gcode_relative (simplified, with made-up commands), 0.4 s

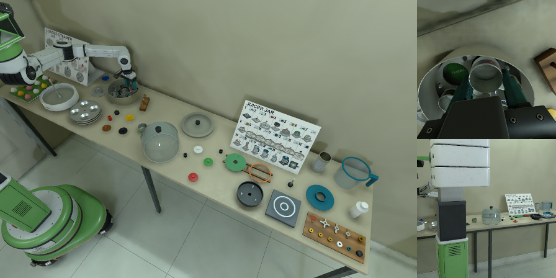R 851 -129 883, 0 0 -100, -12 -99 0, 52. Base. Camera -107 -1141 1977, 57 24 -79, 44 -90 4

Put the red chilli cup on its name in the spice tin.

G91 G1 X0.8 Y1.0 Z-14.5 A0.0 B0.0 C0.0 S40.1
